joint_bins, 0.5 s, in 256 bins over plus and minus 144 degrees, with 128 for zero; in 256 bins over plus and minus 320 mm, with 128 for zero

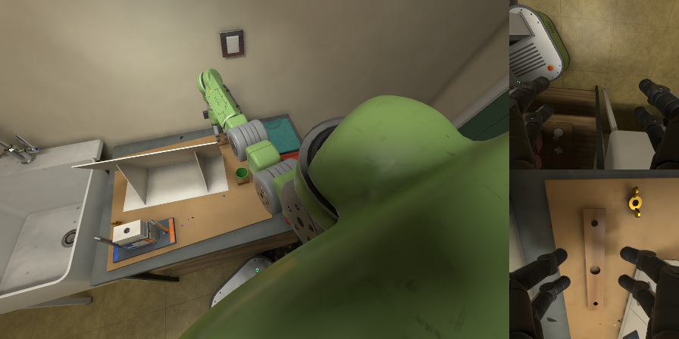R joints 16 40 32 25 140 120 -32, 646 -352 81, 0 1 -100, -91 41 1, 59, tips 18 -37 147, 18 37 147, -18 37 146, -18 -38 146. L joints 75 -62 81 86 131 133 -59, 144 434 50, 0 0 -100, 42 91 0, 101, tips 18 58 147, 18 -58 147, -18 -58 147, -18 59 147. Torso joints 697. Base. Camera 84 -48 730, 39 -37 -84, -68 -73 0

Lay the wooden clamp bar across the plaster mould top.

128 129 125 128 130 125 130 119 128 128 128 128 128 128 128 128 128 128 128 128 128 128 128 128 128 128 128 204 128 128 128 128 128 128 128 128 128 128 128 128 128 128 128 128
